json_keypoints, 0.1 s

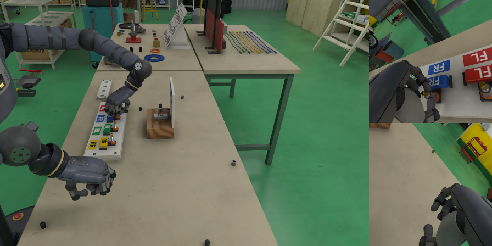R 399 -419 124, 6 1 -100, 96 26 6, 15, tips 17 26 106, 17 68 108, 7 44 74, -10 40 66, -21 39 59. L 464 91 39, -5 -1 -100, 96 28 -5, 5, tips 17 -32 107, 18 -59 108, 6 -45 62, -10 -43 56, -22 -42 51. Base. Camera 475 -926 621, 22 82 -52, 97 -24 3
{"right": {"points": [392.0, -420.6, 243.4, 382.6, -423.8, 122.6, 416.0, -414.9, 124.7], "thumb": [17.2, 25.9, 106.2], "index": [17.5, 67.6, 107.7], "middle": [6.6, 43.6, 73.8], "ring": [-9.8, 40.1, 65.9], "little": [-21.2, 38.7, 59.2]}, "left": {"points": [470.5, 92.5, 158.6, 476.0, 94.3, 38.1, 452.2, 87.4, 39.4], "thumb": [16.9, -32.4, 106.9], "index": [18.1, -59.1, 108.2], "middle": [6.3, -45.3, 62.4], "ring": [-10.2, -42.6, 55.8], "little": [-22.2, -41.9, 50.7]}, "base": [0.0, 0.0, 0.000]}

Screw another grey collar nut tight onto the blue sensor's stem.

{"right": {"points": [392.0, -420.5, 243.5, 382.8, -423.7, 122.7, 415.9, -414.9, 124.8], "thumb": [17.2, 25.2, 107.0], "index": [17.5, 67.5, 107.6], "middle": [6.6, 43.3, 73.4], "ring": [-9.9, 40.2, 65.8], "little": [-21.0, 38.7, 59.2]}, "left": {"points": [470.8, 93.9, 158.4, 477.7, 98.5, 37.8, 452.4, 82.5, 39.4], "thumb": [16.9, -27.8, 107.9], "index": [17.7, -62.6, 107.6], "middle": [6.4, -44.6, 63.2], "ring": [-10.6, -42.1, 56.4], "little": [-21.6, -42.0, 51.3]}, "base": [-0.2, 0.0, 0.000]}
